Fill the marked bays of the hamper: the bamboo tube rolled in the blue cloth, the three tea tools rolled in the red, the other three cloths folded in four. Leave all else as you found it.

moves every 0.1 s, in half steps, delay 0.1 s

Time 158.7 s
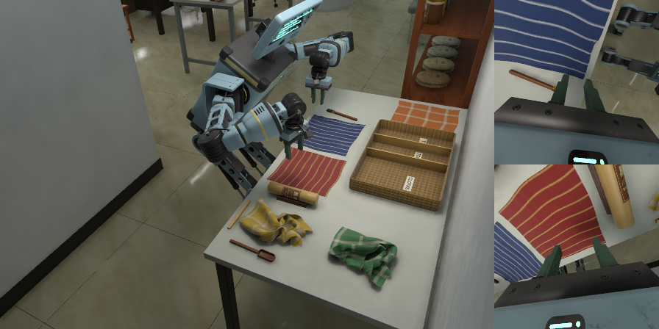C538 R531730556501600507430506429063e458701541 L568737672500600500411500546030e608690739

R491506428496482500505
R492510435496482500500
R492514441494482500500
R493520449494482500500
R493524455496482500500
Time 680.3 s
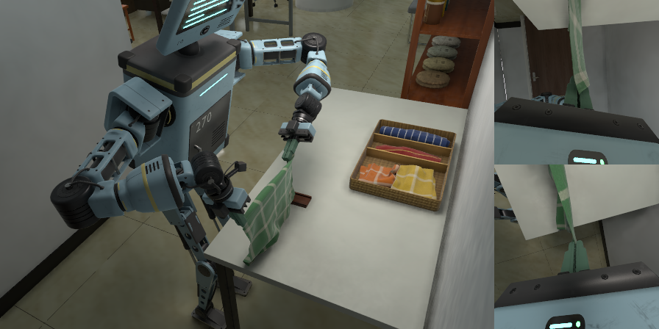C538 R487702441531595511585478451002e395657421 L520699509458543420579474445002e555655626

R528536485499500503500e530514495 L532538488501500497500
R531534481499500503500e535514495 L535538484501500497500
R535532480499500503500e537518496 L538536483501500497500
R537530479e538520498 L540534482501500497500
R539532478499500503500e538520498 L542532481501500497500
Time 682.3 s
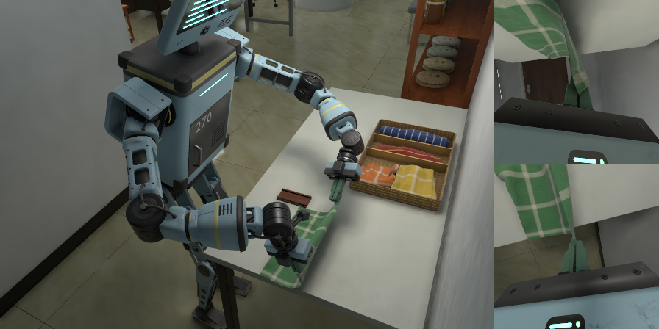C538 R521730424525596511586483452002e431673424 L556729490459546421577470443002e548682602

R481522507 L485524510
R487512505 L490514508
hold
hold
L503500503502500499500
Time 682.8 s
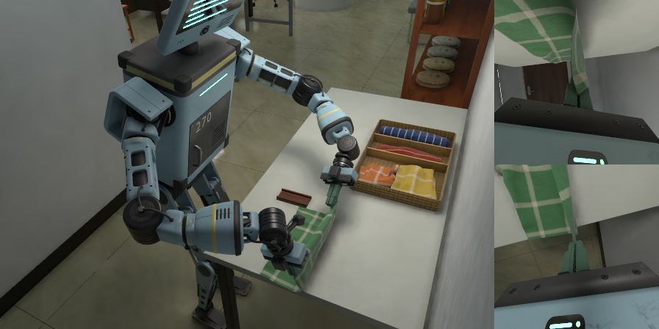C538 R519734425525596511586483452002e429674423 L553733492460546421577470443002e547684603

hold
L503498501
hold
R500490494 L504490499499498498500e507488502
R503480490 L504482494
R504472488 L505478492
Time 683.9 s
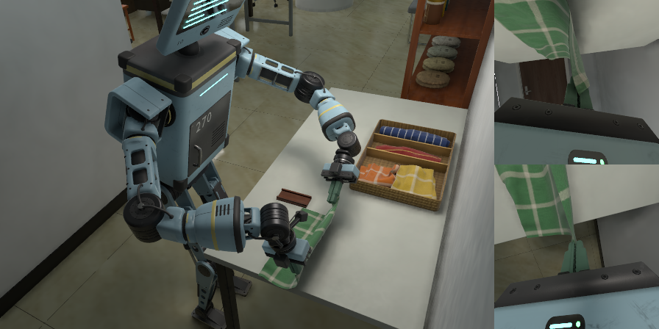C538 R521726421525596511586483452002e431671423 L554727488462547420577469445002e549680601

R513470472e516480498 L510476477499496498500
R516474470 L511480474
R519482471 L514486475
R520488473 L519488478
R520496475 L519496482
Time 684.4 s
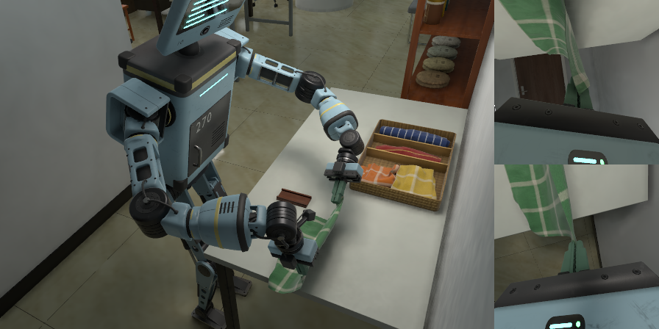C538 R525719413524596511586483452002e437668424 L556722481463546419578468446002e549678595

R522500479 L519500484
R521504481 L520502486
R518506485 L519502488
R509504490 L512500493
hold
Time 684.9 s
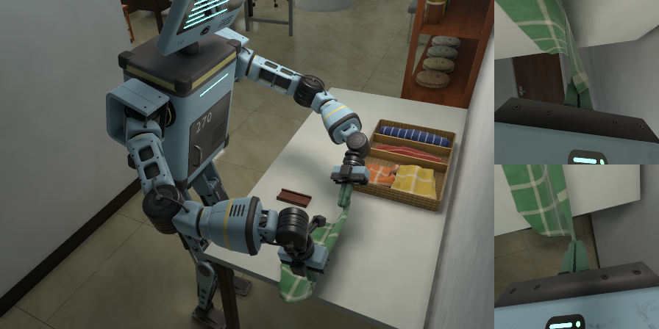C538 R530720409524596511586484452002e443668426 L561723477463547419578468446002e547678588

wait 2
R500500500
hold
R498498501 L503496503
R491486504 L496484506
R484474508499500498500 L489472511
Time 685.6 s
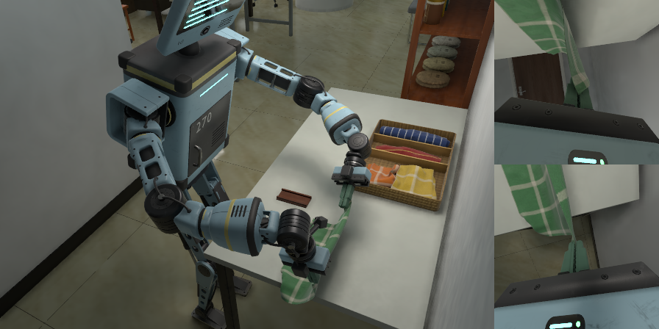C538 R530720409524596511586483452002e443668425 L561722477464547419578468446002e547678589

R481466512 L484464515e519472531
R477466513501502497500 L482464515501500502500
R477466513501502497500 L482462515
R475466514501500497500 L481464516501500502500
R473462515499500498500 L481460516499500503500
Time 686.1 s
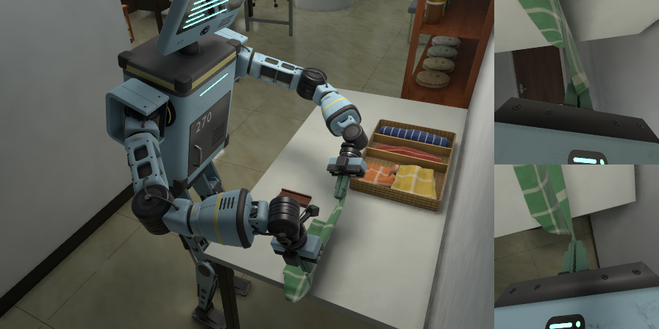C538 R525711412527596511585481451002e435665422 L556714480463546419578469446002e551672597

R472458517499500498500 L479456517
R471456520501500497500 L476454520501500502500
R469454520501500497500 L472452522501502502500
R465452520 L471452524
R462452523499500498500 L469452525501500502500e511458534
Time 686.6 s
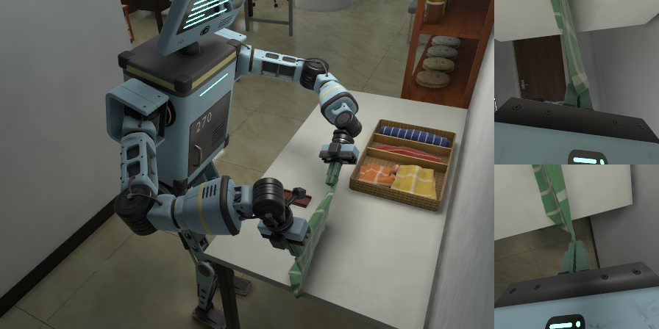C538 R518700417529595510585479451002e426662420 L549702485462545420578470446002e554665605

R461454526501500497500 L465452526501500502500e509456535
R459458527501502497500 L462456530e507462534
R455462528501502497500 L458460531499502503500e505464535
R453466529 L457466532e503466535
R450472530501500497500 L455474533501500502500
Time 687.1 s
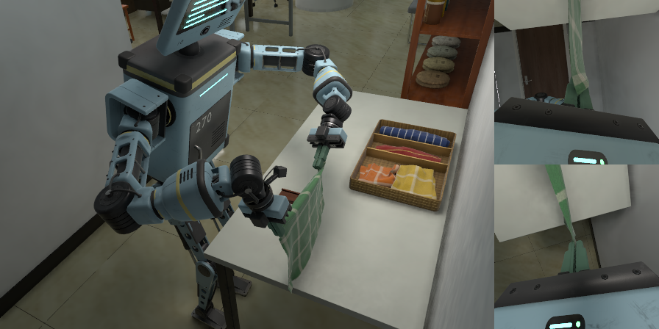C538 R508689423532594510584477450002e415658419 L539691492460544420578471445002e556655613

R448478531 L452478531501500502500
R448486531499500498500 L450484532
R449490528499500498500 L450488532501500502500
R449496528 L454494531
R451498528 L455496528
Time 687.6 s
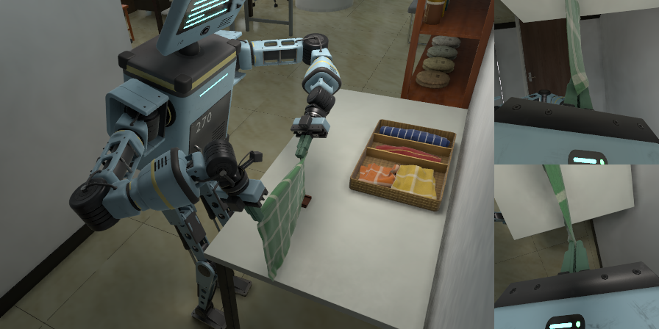C538 R495684431534593510583475450002e401655419 L526687500460544420579472445002e555648620

R454498524 L457496527
R457500523 L461498526
R459502522 L463500525
R459502522 L464502523
R460502520 L466502522
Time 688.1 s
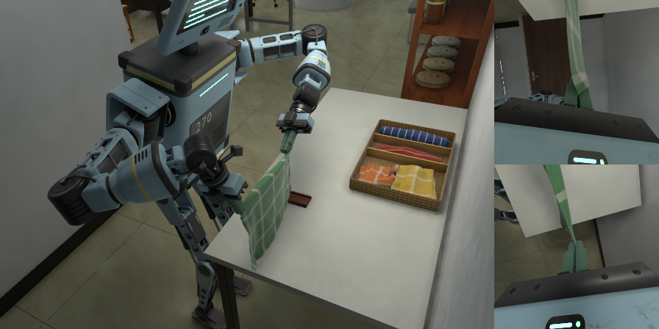C538 R484684438534593510583475451002e390651422 L516687506459544420579472445002e555640623

R466504517 L469502520
R478502511 L482500514501500502500
R491500504 L494500507
hold
hold
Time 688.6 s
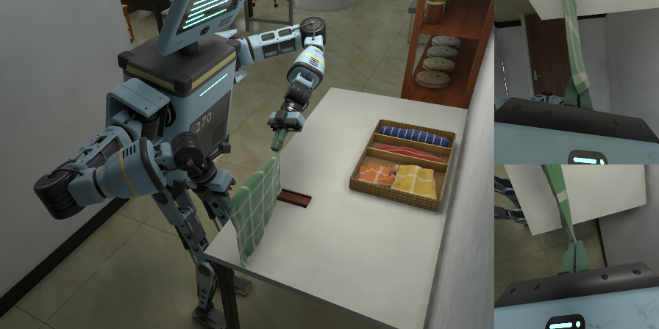C538 R478684441534593510583475451002e385649423 L510687509459544420579473445002e554636623

hold
hold
hold
hold
hold
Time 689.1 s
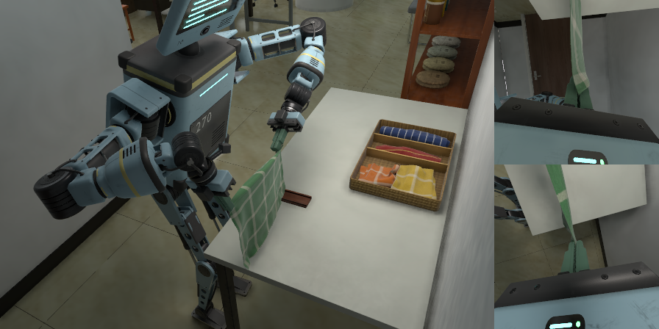C538 R478684441534593510583475451002e385649423 L510687509459544420579473445002e554636623

hold
hold
hold
hold
hold
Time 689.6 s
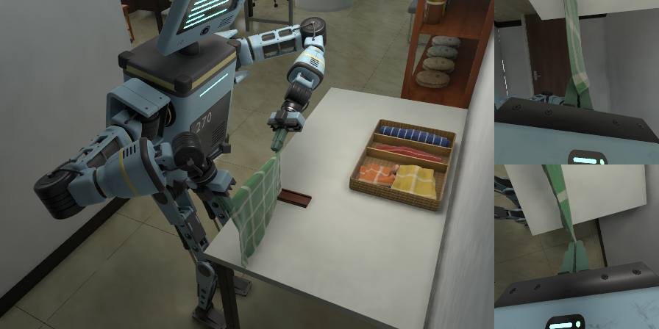C538 R478684441534593510583475451002e385649423 L510687509459544420579473445002e554636623

hold
hold
hold
hold
hold
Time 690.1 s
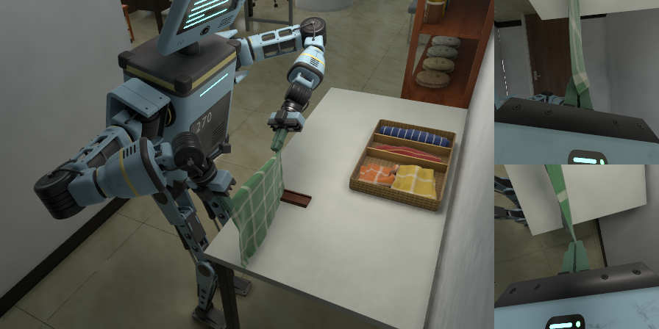C538 R478684441534593510583475451002e385649423 L510687509459544420579473445002e554636623

hold
hold
hold
hold
hold
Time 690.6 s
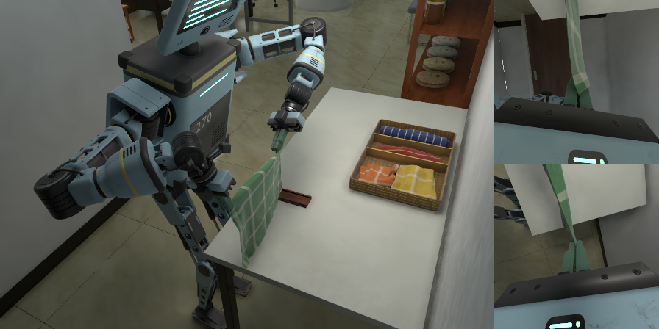C538 R478684441534593510583475451002e385649423 L510687509459544420579473445002e554636623

hold
hold
hold
hold
hold
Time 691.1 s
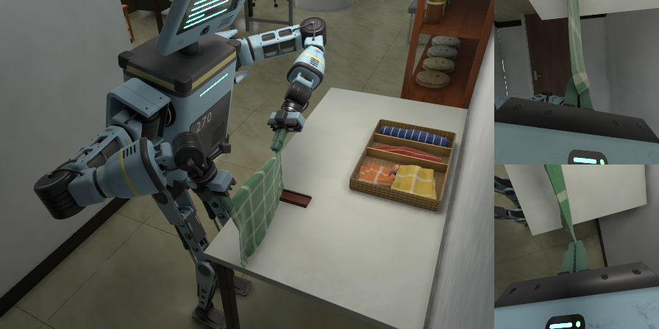C538 R478684441534593510583475451002e385649423 L510687509459544420579473445002e554636623

hold
hold
hold
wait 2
R507510495 L510508498501500497500
R516518492501500502500 L517518493
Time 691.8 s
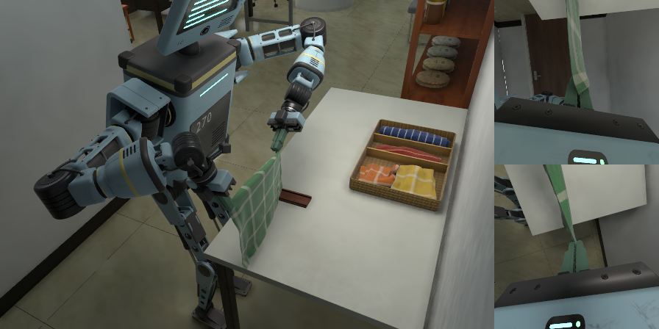C538 R478684440534593510583475451002e386650423 L510687509459544420579472445002e554637623

R521522488 L522522491
R523522487499500503500 L525522492501500497500
R523522487499500503500 L527522492
R523522487499500503500 L527522492
R525522486499500503500e528508494 L530522488501498497500
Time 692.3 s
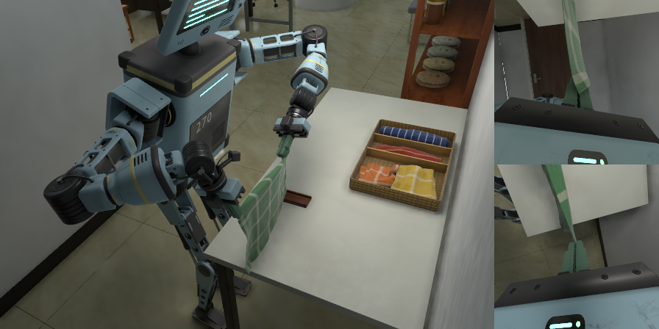C538 R485690437533594511584477451002e392653421 L516693506459545420578471444002e555647622

R527522485499500503500 L532522488
R530522484499500503500 L534522487e500526494
R530524482 L534524487501500497500
R531524481499500503500 L535522486
R531528481499500503500 L537526486
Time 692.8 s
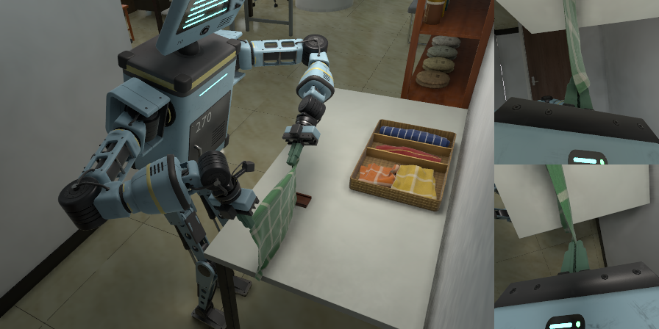C538 R492696433531594511584478451002e401657420 L524699502460546420577470444002e555654620

R532530483499500503500 L537530486501498497500
R533532481497500503500 L537532484
R533532481 L537532484
R533534481499500503500 L539532485501500497500
R535534480 L539532485
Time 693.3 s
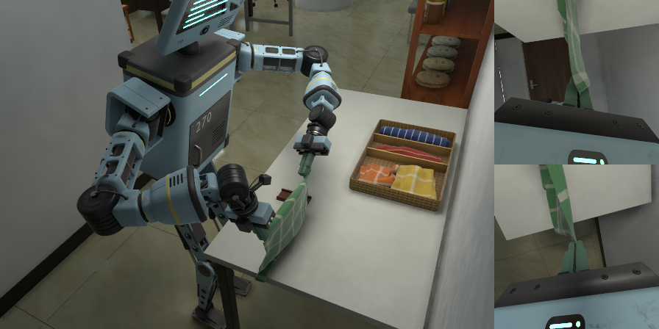C538 R502704429529595510585480451002e411662419 L533707498461546420577469444002e554664616

R535534480499500503500 L539534485501498497500
R533534481499500503500 L539534485501498497500
R533534481499500503500 L539532485
R533534481499500503500 L537532486501498497500
R531534481499500503500e536506503 L537532484
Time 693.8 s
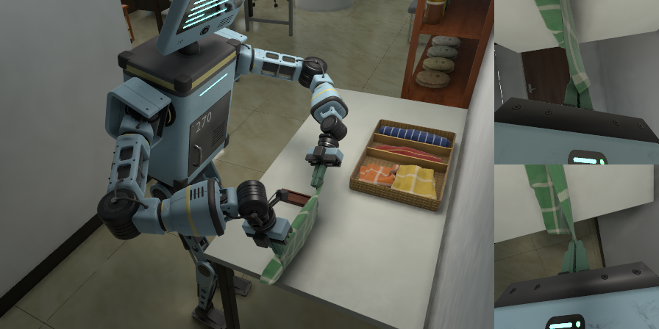C538 R511713424526596511586482452002e421666420 L543716493462547421576467444002e552673610

R531532481e536506505 L537530486501498497500
R533526481498500501500 L535530486501500497500
R533524481 L537524486
R533524481 L537524486
R531520481498500501500 L539518485
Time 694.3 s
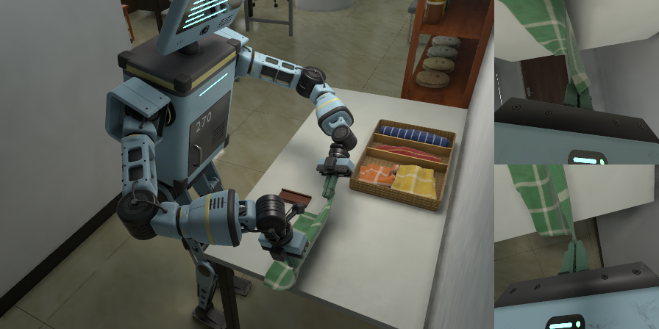C538 R520721419525596511586483452002e431669422 L551724488462548421575466443002e550679603

R530518482 L535518486
R524524484 L528522489
R517528489 L521528494
R504532494 L510530498e496510489
R496532500 L501530504e497508499
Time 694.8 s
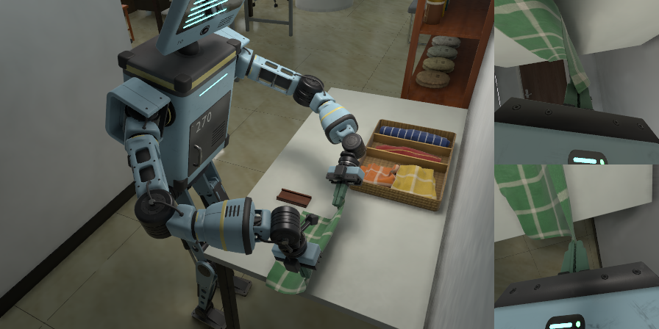C538 R527727416525596511586483452002e438672425 L558730485462548421575466444002e547683596

R486530503 L493528509
R483522507 L489522511
R485516506 L493514509
L498506505
hold
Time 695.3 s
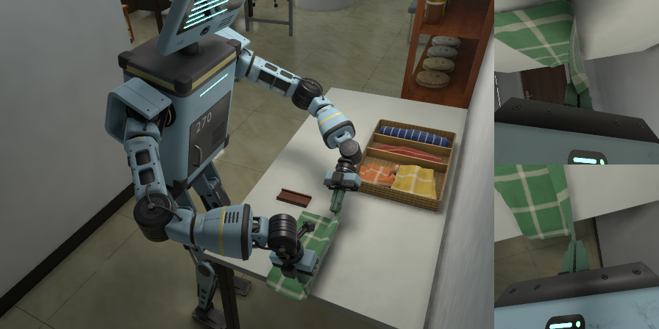C538 R524733417525596511586483452002e435674424 L556736486463548421576466444002e546685597

hold
hold
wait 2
R491500504 L499498509498510490500
R485502510497500499500 L495498515495520482500
R480504514497502497500 L492498518494524479500
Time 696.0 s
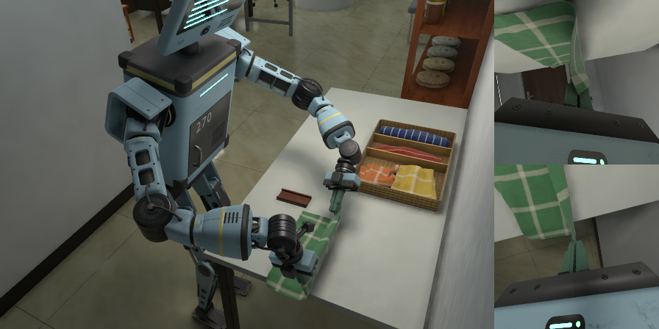C538 R523733418525596510586483452002e433674424 L555736487461549422571462440002e546685597

R479504517497502497500 L490500519494526479500
R481504516 L490500519494526479500
R479506517497500499500 L490500519494526479500
R477508518497500499500 L488500520495526481500
R476508520499502496500 L486500520495526481500
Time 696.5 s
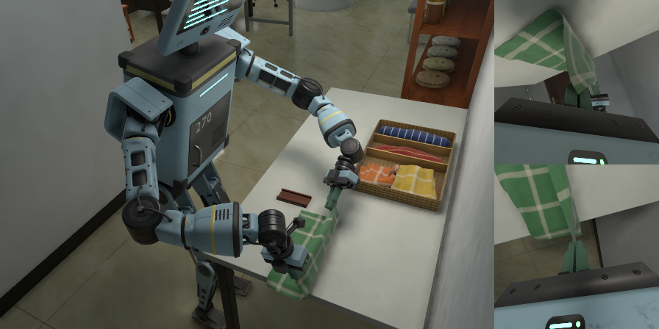C538 R518734423527596507585479452002e426674423 L552736491453552429547447429002e547685598

R476508520499502496500 L485504521494526479500
R474510521497500497500 L485506521494526479500
R474512521 L482510520495526481500
R472516522499500498500 L481510518495528481500e503492501
R471518520499502496500 L481514518494526479500e503492501
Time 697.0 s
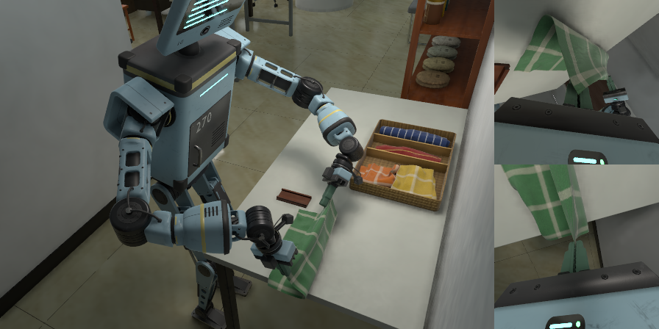C538 R512736428530595505584476452002e419674422 L547738497447558438519437425002e547684599

R471520520 L481514518492526479500e501496504
R473520519497500497500 L479516517493526481500
R473524519 L481520516495526481500
R477522518497500497500 L482518515495526481500
R478524515 L482518515495526481500
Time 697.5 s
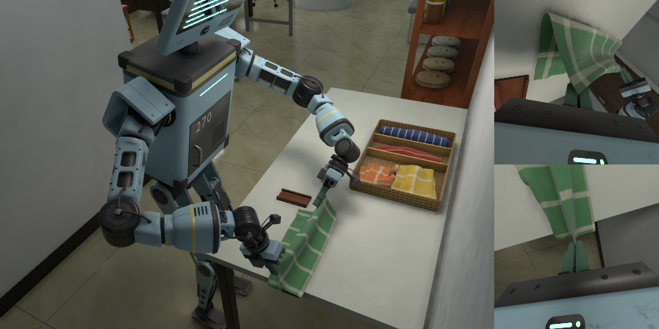C538 R505742433533594503583473452002e412675422 L542742501444564447488431428002e547684599

R479524512499502496500 L484520513495526481500
R481526512499502496500 L487520510494526479500
R483524511497500497500 L487520510494526479500
R485524510 L488520509495526481500
R486524508497500497500e494498500 L490518506495526481500
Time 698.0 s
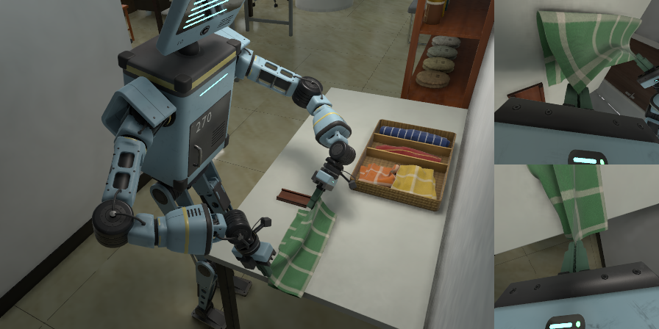C538 R500748436535594501582469452002e407676423 L538747504445572457459432439002e547684598

R488524507 L491518505495526481500
R490520506499502496500 L491518505494526479500
R490522506 L492518507495524481500
R491520505 L493516505496514489500
R493518503 L495516504
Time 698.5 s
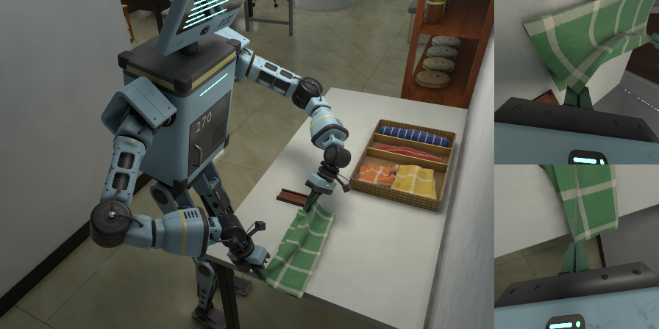C538 R497754438538593499581467452002e406676423 L536752506450579465436438454002e546684597

R494514502498500501500 L495512504
hold
hold
hold
L502500499
R498502501 L499502503e504494500
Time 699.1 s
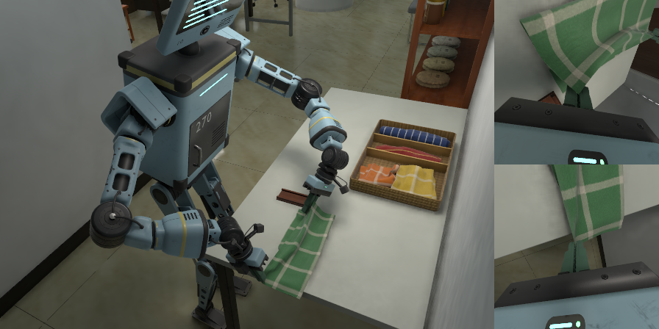C538 R496756439537593499581467452002e406677423 L535754506450579465435438455002e546685597

R497504503 L494504507
R495508504 L491506510
R493508503 L490506513
R493508503500500500510 L491504510500500500510
R493502503500500500508 L494500502500500500507
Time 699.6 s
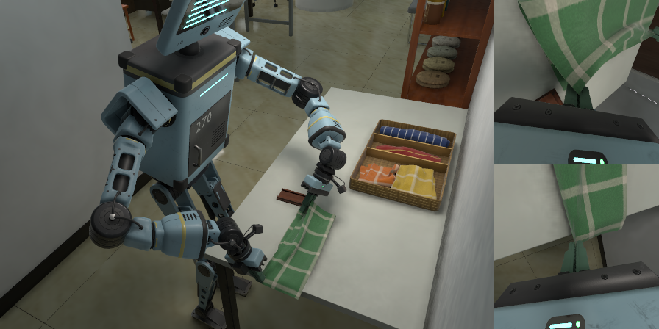C538 R495758439537593499581467452011e405678423 L533755509450579464436438455010e547685599

R491498504500500500508 L497496497500500500505
R491496504 L497496497
R491496504500500500516 L497494499500500500514
R491496505 L497494499
R485488506 L503484503
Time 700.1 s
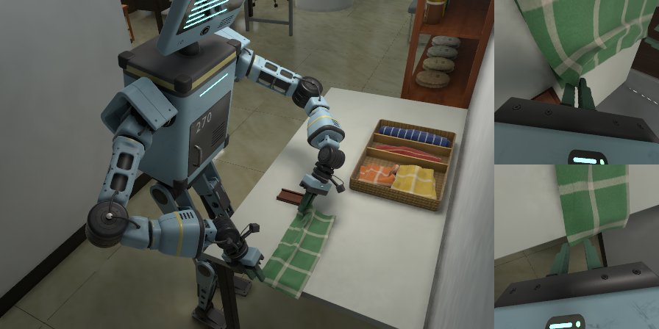C538 R492757441537593499581467452027e403676423 L532754508450579464436439455021e547685599

R477472507 L514468509
R471456507 L526448518
R468444506 L533434524
R474452504 L530444521
R486474501 L515472511
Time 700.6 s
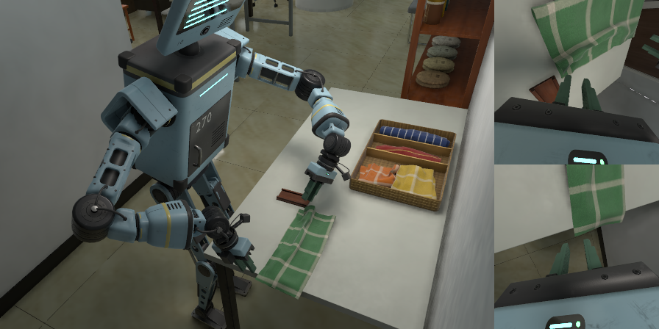C538 R485746442538593498581466452027e395668422 L538741512450579464435439455022e550678605

R496496501
L499500498
hold
hold
R499498496506502500500 L504490505495508491500e507484506
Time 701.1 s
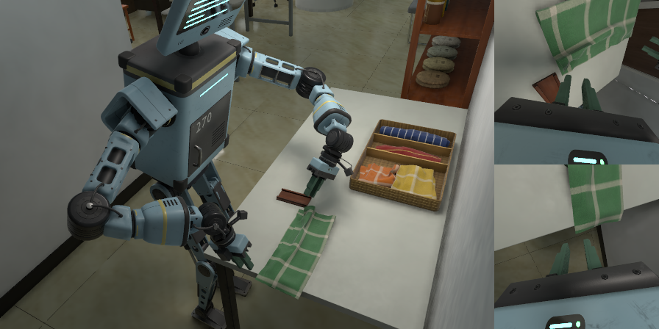C538 R485745442537593499581467452027e395668422 L539741513450579464436438455022e551678606

R496496491513508501503 L507482508492514484503
R495494487520514503500 L509476512488516481500
R496496489527516504500 L508476514488516481503
R496494489529518504500 L510472515488516481500
R494494485531520503500 L510472515488518481500
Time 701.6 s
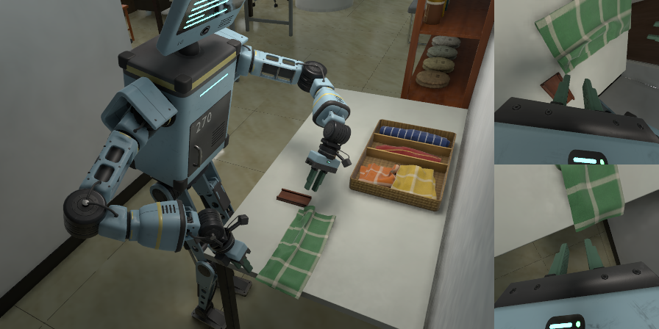C538 R484744439535593513575480437030e393665422 L541734516458583463421447471025e553672611

R494496485531518503500 L509470518488518481500
R496498484532518505503 L511466522488516481500
R498498484532518505500 L512466525488516481503
R497498482531520503500 L513464527488516481500
R497500482531520503500 L512464532488516481500
